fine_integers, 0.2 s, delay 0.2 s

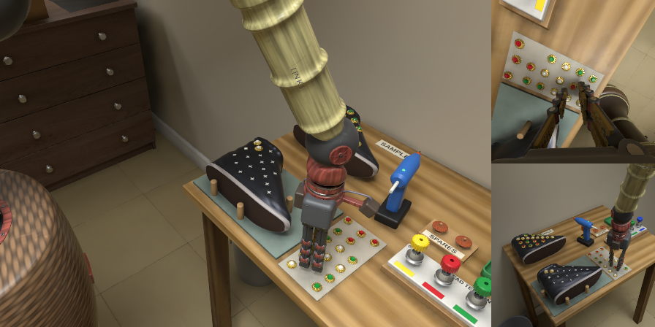R 599 -181 39, 1 0 -100, -79 -62 0, 25. Camera 226 -577 694, 38 68 -63, 88 -48 0
59860,-18064,3861,-28214,13770,-76,2462

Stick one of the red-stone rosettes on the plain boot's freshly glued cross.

59872,-18076,2570,-28257,13682,-23,1464
